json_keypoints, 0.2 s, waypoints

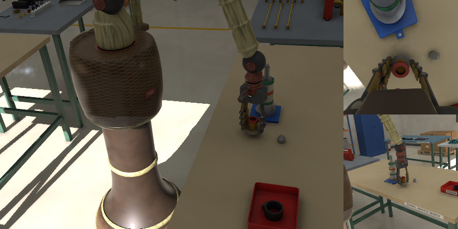R 620 141 41, 1 0 -100, 100 7 1, 57. Base. Camera 1309 -980 978, -59 59 -55, 74 66 -9
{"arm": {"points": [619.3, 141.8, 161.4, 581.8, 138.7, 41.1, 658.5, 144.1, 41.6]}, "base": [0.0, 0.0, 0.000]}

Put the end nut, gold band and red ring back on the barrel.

{"arm": {"points": [620.8, 155.5, 261.4, 591.6, 140.6, 141.3, 650.4, 170.4, 141.4]}, "base": [0.8, -0.6, 0.000]}
